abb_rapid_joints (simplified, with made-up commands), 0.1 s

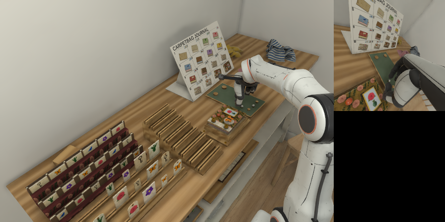R joints 44 5 107 -28 37 18, 490 -431 888, 1 -2 -100, 51 -86 2, 6, tips 25 47 154, 25 87 156, 9 61 105, -14 57 94, -31 55 85. Torso joints 326. Base. Camera 92 474 1634, 52 -56 -65, -75 -66 -3
MoveAbsJ [43.6,5.5,106.6,-27.6,36.9,18.5], v10, fine, tool0;
g_MoveTo 6.2;
Set_thumb [24.6,46.8,154.5];
Set_index [25.2,87.0,156.4];
Set_middle [9.1,61.5,105.3];
Set_ring [-14.0,56.9,94.2];
Set_little [-30.6,55.5,84.9];
Set_torso [325.7];
Set_base [0.0,0.0,0.0];

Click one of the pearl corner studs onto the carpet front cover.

MoveAbsJ [45.7,9.7,104.6,-32.1,35.6,25.4], v300, fine, tool0;
g_MoveTo 6.5;
Set_thumb [24.6,46.5,154.2];
Set_index [25.1,86.4,155.8];
Set_middle [9.1,61.6,105.5];
Set_ring [-14.1,56.9,94.3];
Set_little [-29.9,55.4,84.2];
Set_base [0.1,-0.2,0.0];
